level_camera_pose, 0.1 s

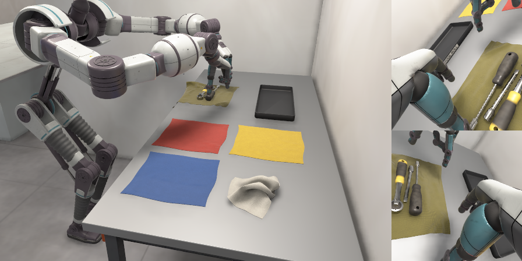R 106 473 1405, 0 100 0, 73 0 69, 70, tips 22 -4 154, 22 118 155, 9 54 92. L 138 480 1667, 0 100 0, -68 0 74, 73, tips 21 7 154, 22 -120 155, 8 -55 93. Base. Camera 1435, 0 44 90, 100 0 0
R526618601500600500573500569070t500500500i500500500m500500500 L534620667500600500432500574073t500500500i500500500m500500500 B500500500

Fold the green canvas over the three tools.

R528619602500600500570500572068t500502499i500497499m499500501 L536621667500600500440500580069t500497500i500504500
